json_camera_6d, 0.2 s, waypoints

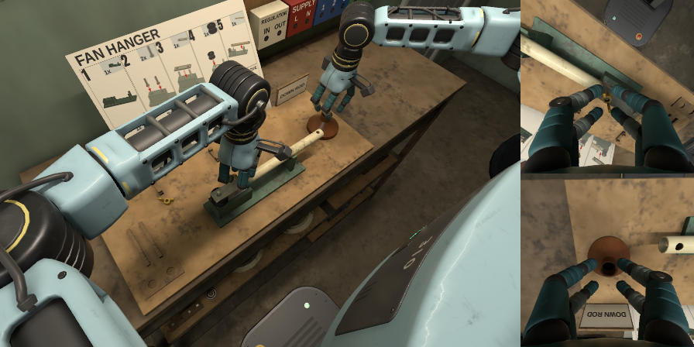R 180 -172 751, -4 53 85, -78 51 -36, 25, tips 19 -21 131, 19 21 131, -19 21 131, -19 -21 131. L -40 3 594, -5 54 84, -33 79 -52, 11, tips 19 13 131, 19 -13 131, -19 -14 131, -19 13 131. Base. Camera 625, 5 -54 -84
{"right": {"position": [0.180, -0.172, 0.751], "rotation": [0.622, 0.676, -0.395, -0.782, 0.510, -0.359], "gripper": 0.025, "thumb": [0.019, -0.021, 0.131], "index": [0.019, 0.021, 0.131], "middle": [-0.019, 0.021, 0.131], "ring": [-0.019, -0.021, 0.131]}, "left": {"position": [-0.040, 0.003, 0.594], "rotation": [0.943, 0.302, -0.138, -0.329, 0.788, -0.521], "gripper": 0.011, "thumb": [0.019, 0.013, 0.131], "index": [0.019, -0.013, 0.131], "middle": [-0.019, -0.014, 0.131], "ring": [-0.019, 0.013, 0.131]}, "base": [0.000, 0.000, 0.000]}

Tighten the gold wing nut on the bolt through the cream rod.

{"right": {"position": [0.180, -0.172, 0.751], "rotation": [0.622, 0.676, -0.395, -0.782, 0.510, -0.359], "gripper": 0.025, "thumb": [0.019, -0.021, 0.131], "index": [0.019, 0.021, 0.131], "middle": [-0.019, 0.021, 0.132], "ring": [-0.019, -0.021, 0.131]}, "left": {"position": [-0.040, -0.002, 0.588], "rotation": [0.975, 0.208, -0.076, -0.216, 0.817, -0.535], "gripper": 0.007, "thumb": [0.019, 0.011, 0.131], "index": [0.019, -0.011, 0.130], "middle": [-0.019, -0.011, 0.131], "ring": [-0.019, 0.011, 0.130]}, "base": [0.000, 0.000, 0.000]}
